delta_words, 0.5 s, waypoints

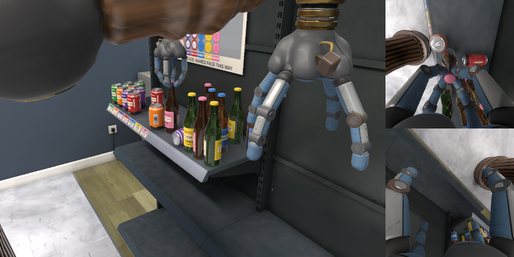R 190 203 468, 0 100 0, -57 0 82, 195, tips 0 -110 179, 109 0 179, 0 109 179, -109 0 179. L -89 279 1180, 0 100 0, 23 0 97, 19, tips 0 19 179, 19 0 178, 0 -20 179, -20 0 179. Base. Camera 502, 0 38 92, 100 -1 0

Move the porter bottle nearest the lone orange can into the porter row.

R left 1 tipaway 0t500500500r500500500 L right 16 up 41 away 104 cw 1 close 15t500472481i462500471m500541469r540500470 B500500500
